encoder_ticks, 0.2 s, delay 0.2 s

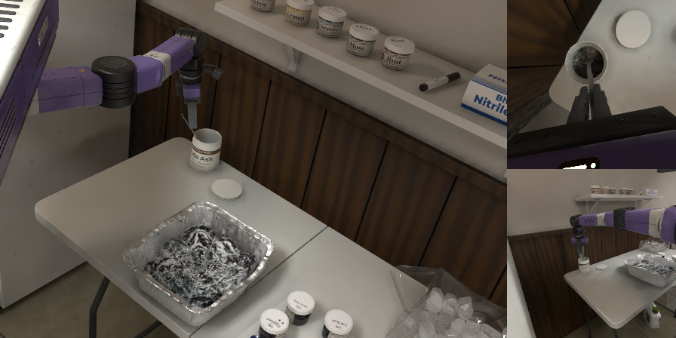R joints 72 91 -94 46 86 -84 -118, 749 -571 153, 0 -13 -99, -100 -3 0, 11. Torso joints 342. Camera -867 -441 1148, 80 -17 -57, -10 -98 15
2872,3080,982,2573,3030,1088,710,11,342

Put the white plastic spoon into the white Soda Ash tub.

2871,3080,982,2572,3031,1087,709,40,342
